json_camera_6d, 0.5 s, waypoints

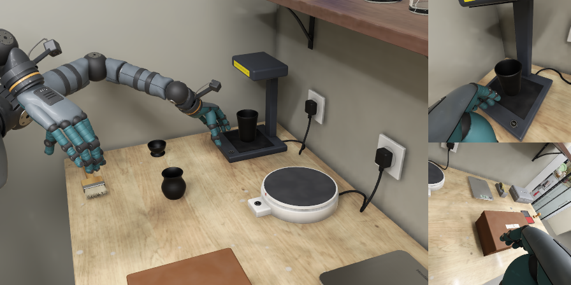R -257 23 799, 3 89 46, 90 17 -40, 96, tips 15 -12 123, 21 106 124, 4 106 125, -13 107 122, -28 104 102. L 24 -24 1323, 44 84 33, -24 46 -85, 91, tips 15 6 124, 22 -100 125, 4 -100 125, -13 -101 122, -27 -99 105. Camera 1561, -4 -89 -46
{"right": {"position": [-0.257, 0.023, 0.799], "rotation": [0.433, -0.430, 0.792, 0.901, 0.172, -0.399], "gripper": 0.096, "thumb": [0.015, -0.012, 0.123], "index": [0.021, 0.106, 0.124], "middle": [0.004, 0.106, 0.125], "ring": [-0.013, 0.107, 0.122], "little": [-0.028, 0.104, 0.102]}, "left": {"position": [0.024, -0.024, 1.323], "rotation": [0.865, -0.298, -0.404, -0.240, 0.460, -0.855], "gripper": 0.091, "thumb": [0.015, 0.006, 0.124], "index": [0.022, -0.100, 0.125], "middle": [0.004, -0.100, 0.125], "ring": [-0.013, -0.101, 0.122], "little": [-0.027, -0.099, 0.105]}}

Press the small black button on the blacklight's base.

{"right": {"position": [-0.257, 0.023, 0.798], "rotation": [0.434, -0.431, 0.791, 0.900, 0.172, -0.400], "gripper": 0.096, "thumb": [0.015, -0.012, 0.123], "index": [0.021, 0.106, 0.124], "middle": [0.004, 0.106, 0.125], "ring": [-0.013, 0.107, 0.122], "little": [-0.028, 0.104, 0.102]}, "left": {"position": [0.024, -0.024, 1.323], "rotation": [0.865, -0.298, -0.404, -0.241, 0.460, -0.855], "gripper": 0.053, "thumb": [0.075, -0.080, 0.089], "index": [0.027, -0.142, 0.099], "middle": [0.004, -0.144, 0.110], "ring": [-0.016, -0.129, 0.110], "little": [-0.035, -0.112, 0.096]}}
